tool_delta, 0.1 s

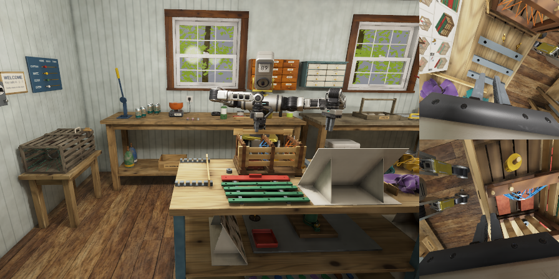R 309 355 1444, 0 100 0, 5 0 -100, 8. L 717 311 1323, 0 100 0, -22 0 98, 19. Base. Camera 1403, 0 28 96, 100 -1 0

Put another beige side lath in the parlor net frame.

R500500505500500500492 B500500500
